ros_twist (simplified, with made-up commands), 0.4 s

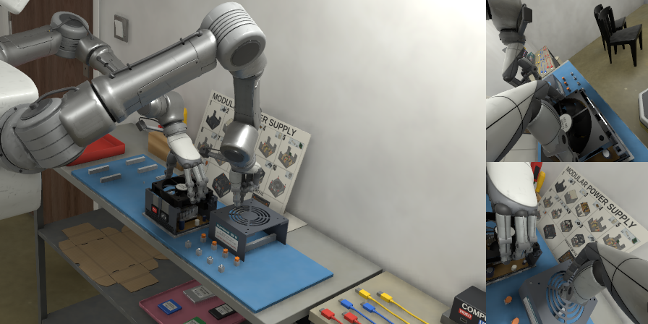R 645 -174 131, 0 0 -100, 87 49 0, 5, tips 16 35 134, 17 65 135, 7 47 80, -11 44 71. L 579 -8 110, -3 1 -100, 0 100 1, 104, tips 8 18 130, 25 -118 133, 6 -115 133, -11 -115 131. Base. Camera -435 -1270 922, 64 65 -41, 74 -67 9

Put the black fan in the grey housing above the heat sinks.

right_twist: {linear: {x: 0.000, y: 0.000, z: 0.000}, angular: {x: 0.00, y: 0.00, z: 0.00}}
right_gripper: {position: 0.005}
right_thumb: {thumb_x: 0.000, thumb_y: 0.000, thumb_z: 0.000}
right_index: {index_x: 0.000, index_y: 0.000, index_z: 0.000}
right_middle: {middle_x: 0.000, middle_y: 0.000, middle_z: 0.000}
right_ring: {ring_x: 0.000, ring_y: 0.000, ring_z: 0.000}
left_twist: {linear: {x: 0.001, y: 0.002, z: -0.010}, angular: {x: -0.02, y: 0.00, z: 0.00}}
left_gripper: {position: 0.103}
left_thumb: {thumb_x: 0.003, thumb_y: -0.001, thumb_z: 0.000}
left_index: {index_x: 0.000, index_y: 0.000, index_z: 0.000}
left_middle: {middle_x: 0.000, middle_y: 0.000, middle_z: 0.000}
left_ring: {ring_x: 0.000, ring_y: 0.000, ring_z: 0.000}
cmd_vel: {linear: {x: 0.000, y: 0.000}, angular: {z: 0.000}}
